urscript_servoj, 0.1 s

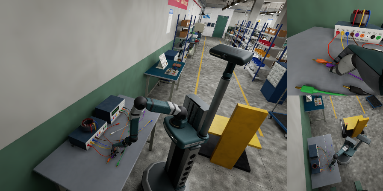R joints 11 66 114 -49 51, 585 -67 15, 44 39 -81, 65 -76 -2, 1, tips 15 35 125, 16 58 127, 6 44 74. Torso joints 747. Base. Camera 698 741 1108, -33 -79 -51, -94 34 8
servoj([0.1942, 1.1598, 1.9941, -0.8635, 0.8977])
rq_move(252)
set_thumb([0.015, 0.035, 0.125])
set_index([0.016, 0.058, 0.127])
set_middle([0.006, 0.044, 0.074])
set_torso([0.747])
set_base([0.000, 0.000, 0.0000])

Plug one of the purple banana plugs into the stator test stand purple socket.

servoj([0.1902, 1.1626, 1.9889, -0.8613, 0.9003])
rq_move(253)
set_thumb([0.016, 0.051, 0.120])
set_index([0.018, 0.041, 0.121])
set_middle([0.006, 0.044, 0.071])
set_base([0.000, 0.000, -0.0005])
